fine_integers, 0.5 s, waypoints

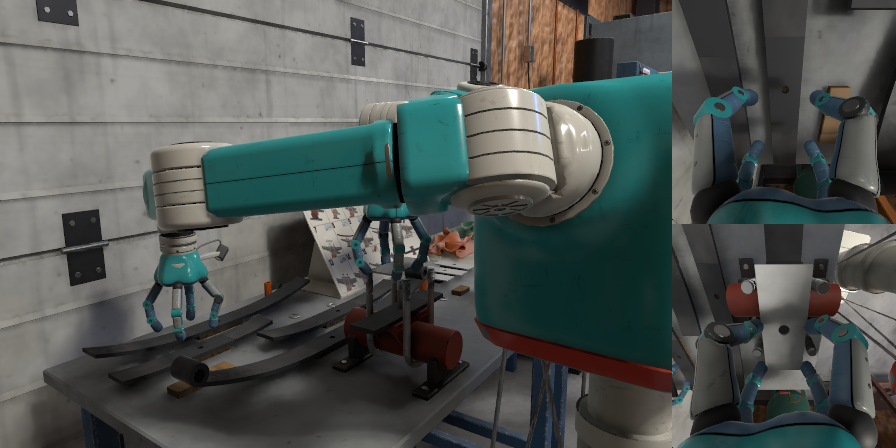R 308 122 178, -1 0 -100, -80 60 1, 62, tips 0 -38 123, 38 0 123, 0 38 123, -38 0 123. L 587 333 71, 0 -1 -100, -60 -80 1, 76, tips 0 44 123, 45 0 123, 0 -45 123, -45 0 123. Base. Camera -201 705 381, 72 -67 -17, -68 -73 -3
30844,12187,17807,14066,-27988,-91,6165,0,-3755,12260,3754,0,12278,0,3751,12281,-3756,0,12274,58667,33290,7083,29716,-9933,19,7579,0,4435,12297,4471,0,12309,0,-4484,12262,-4493,0,12297,0,0,0

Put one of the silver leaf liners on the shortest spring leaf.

30815,12080,16185,14078,-27970,-58,4691,0,-3195,12135,2970,0,12116,0,2975,12120,-2983,0,12119,58657,33297,7090,29717,-9933,21,7630,0,4454,12299,4527,0,12310,0,-4475,12261,-4507,0,12296,1,0,1
